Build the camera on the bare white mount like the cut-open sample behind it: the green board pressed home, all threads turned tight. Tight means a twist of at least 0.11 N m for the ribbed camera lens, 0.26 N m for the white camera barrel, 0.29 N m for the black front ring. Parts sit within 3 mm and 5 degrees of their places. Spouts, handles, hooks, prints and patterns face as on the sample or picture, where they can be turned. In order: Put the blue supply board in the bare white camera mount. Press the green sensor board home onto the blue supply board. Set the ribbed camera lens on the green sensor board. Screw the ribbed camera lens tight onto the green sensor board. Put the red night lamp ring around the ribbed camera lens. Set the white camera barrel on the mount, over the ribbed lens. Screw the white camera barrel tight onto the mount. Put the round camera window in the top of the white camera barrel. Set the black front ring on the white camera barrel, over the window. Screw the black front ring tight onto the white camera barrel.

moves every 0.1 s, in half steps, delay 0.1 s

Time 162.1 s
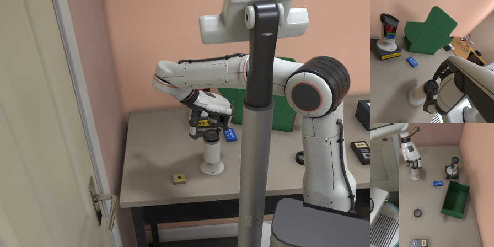C534 R514676495502600500590498543027t524533656i524598657m509564589r486561580l469559572e560590410

hold
R502502500
R502506500
R502508500
R504508500
R504508500
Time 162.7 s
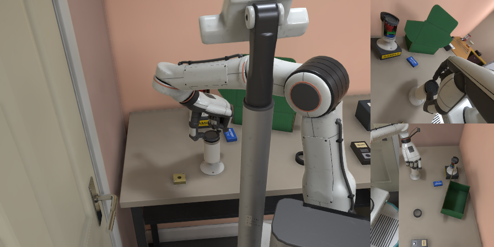C534 R514678495502600500590498543027t524533656i524598657m509564589r486561580l469559572e559590410

R502508500
R500508498
R502510498
R502494500i500498500m500499502r500500501l501499502
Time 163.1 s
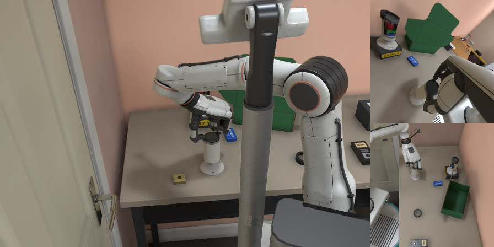C534 R514680495502600501590498543026t523533655i524598656m509564589r486561580l469559572e559590410

hold
Rt500503499m500499503r500499502l501499502
hold
hold
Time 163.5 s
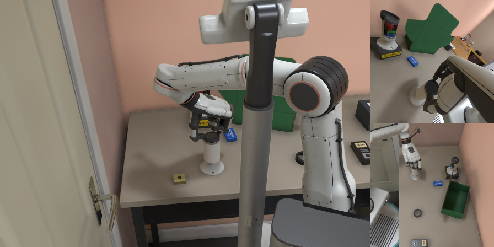C534 R514679495502600500590498543026t523533656i524598657m509563591r486560582l469558574e559590410

hold
R502500498
R502502498
R504504498
R504508498
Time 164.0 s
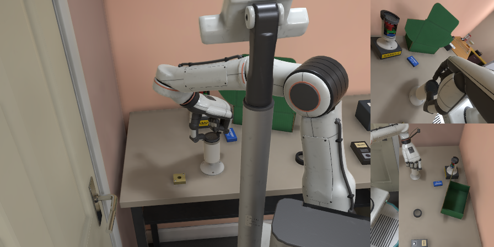C534 R514679495502600500590498543026t523533655i524598657m509563592r486560582l469558574e559590410

R502510498
R502498498
hold
hold
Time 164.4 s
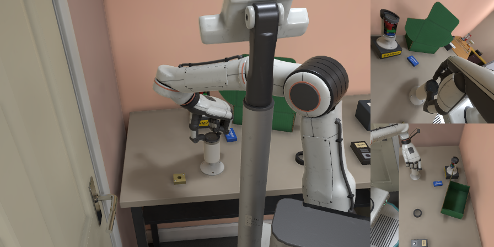C534 R514680495501600500590499543026t523533655i523598657m509563592r486560582l469558574e559590410

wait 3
Rt500502499m500500501
Rt500501500i500499500m500500501
Rt500499500i500501500m500500499
Rt500498500i500502500m500500499
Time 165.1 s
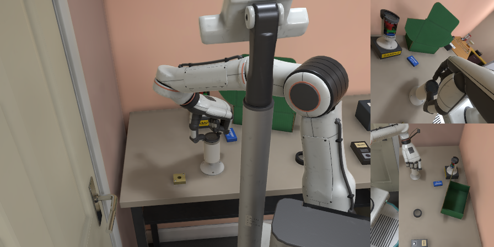C534 R514680495502600500590498543026t523533655i523598657m509563593r486560582l469558574e559590410

Rt500497500i500503500
Rt499497502i499503500
Rt498493509i498507508m500499504r500499503l500499502
Rt500492511i498505508m500499508r500500505
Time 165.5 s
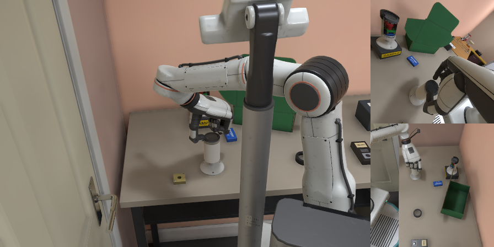C534 R514680495502600500590498543030t523531655i523602657m509563592r486560582l469558574e559590410

Rt498492510m500500509r500500505l501498508
Rt501492506m500500508r499500505
Rt499492503m500500506
Rt498492502r500500503l500500503
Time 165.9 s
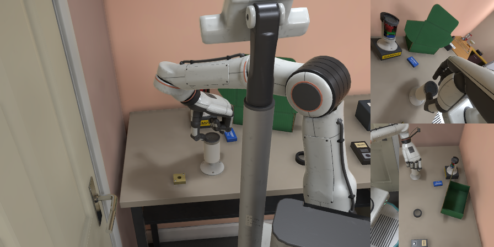C534 R514678495500600500590500543030t522533662i521606665m509562602r486559589l470556582e560590410

R502510496t495492501r500500503
R502498496t494491501r500499502
R502484496500500500500m500500501r500499502l501500501
R502470500t500497501r500499501
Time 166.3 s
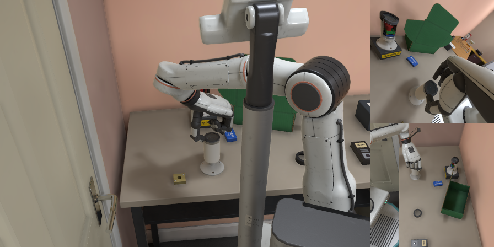C534 R514678495501600500590499543036t517526663i521606665m509562605r486559592l469556584e560590410

R504468500t504501501r500499501
R502484498t505502501r500499501
Rr500499501
hold
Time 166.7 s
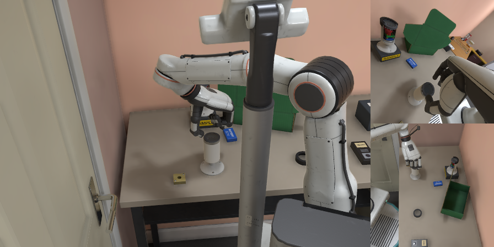C534 R514673495500600500590500543036t521526664i521606665m509562606r486558593l470556585e561589409

R502498500
Ri500501501
Rt501494505i501508507m499500509
Rt502481511i503522512m498509535
Rt500469512i508534511m498544563
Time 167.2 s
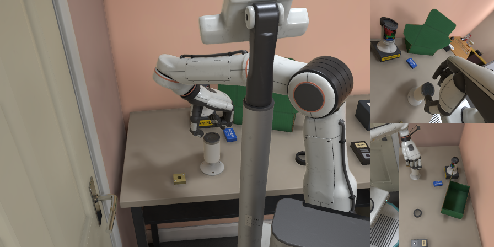C534 R514673495500600500590500543042t522523667i522612670m509561611r486557594l470556585e561589409

Rt499469507i509528505m500578560
Rt497477501i508514501m502570534
Rt501488499i505507499m502546508
Rt500495499i503505499m501519500
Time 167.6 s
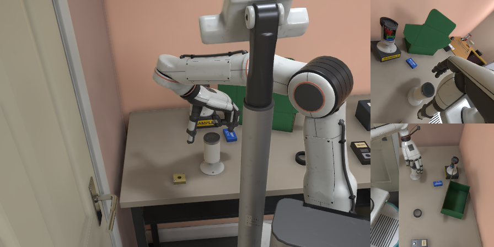C534 R514673495500600500590500543132t521487676i532645678m508636678r486557594l470556585e561589409

hold
R502496500t500504501i501495501m500493500
R504490500500498502500t500510501i500489501m500488500
R512482499500494502500t500512501i500489500m500488500
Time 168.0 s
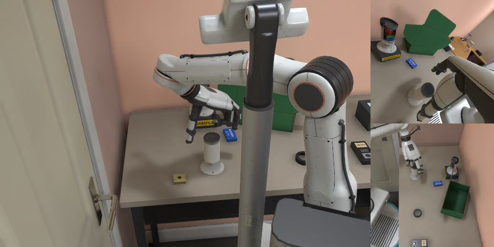C534 R514673495500600500590500543135t522487676i534643679m509644678r486557594l470556585e561589409

R532476500500488500500t500513500m500489500
R552476501500480500500t500511500i500493499m500488500
R572488502500470500500t500512500i500489500m500488500
R586500503500462500500t500513500i500488500m500488500
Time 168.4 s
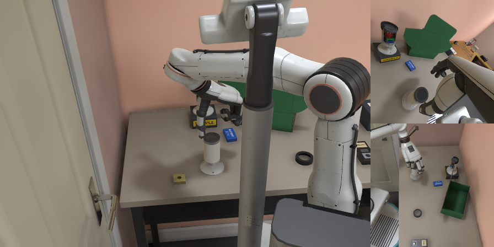C534 R522668496500600500584500554106t522503677i533632678m509628678r486557594l470556585e567588404

R590510501502456500500t499512500i500488500m500488500
R588514501502452500500t500510500i500489500m500495500
R588520501502450498500t500503500i500495500m500496500
R588522503502448498500t500503500i500496500m500498500
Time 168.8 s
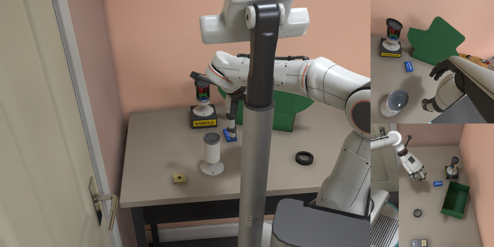C534 R541671496499600499561501579078t521517677i533616678m509616678r486557594l470556585e582589387

R582524501502448500500t500502500m500497500
R576524501502450500500t499500500m500499500
R564520502502460500500t500503500i500498500m500498500
R554518503502466500500t500501500i500499500m501500500
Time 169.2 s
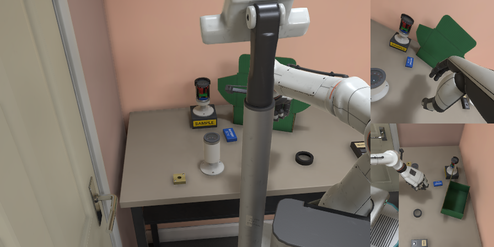C534 R557677496499600499527501596075t521518677i533614678m509614678r486557594l470556585e583593369

R548518501502470500500
R548518501502470498500t500499500i500501500m500501500
R548518501502472500500
R546518503502474500500
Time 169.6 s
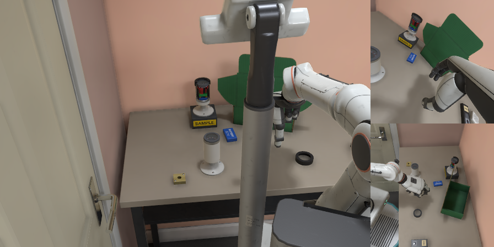C534 R567681497500600499503501600073t521519677i533614678m509614678r486557594l470556585e576594364

R544518503502474500500
R544520501500472500500
R548524501500472500500
R550526501500472500500
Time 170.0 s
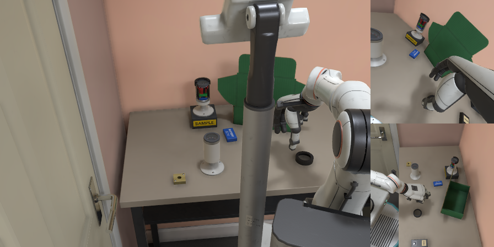C534 R576685497499600500482500598074t521519677i533614678m509614678r486557594l470556585e568593369

R552528503500470500500
R558534503500468500500
R564542502500468498500
R556542501500474498500
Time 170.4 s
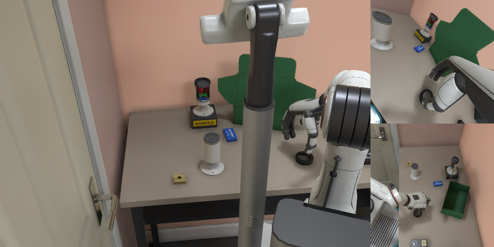C534 R588692498499600500460500592074t521519677i533614678m509614678r486557594l470556585e567589382

R540538500500480500500
R524530499500488500500
R512520499500494498500
hold
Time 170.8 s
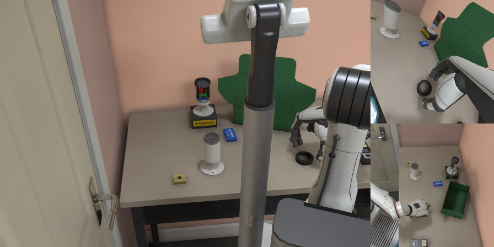C534 R596699498499600500448499586074t521519677i533614678m509614678r486557594l470556585e572588394

R500502498
hold
hold
hold
hold
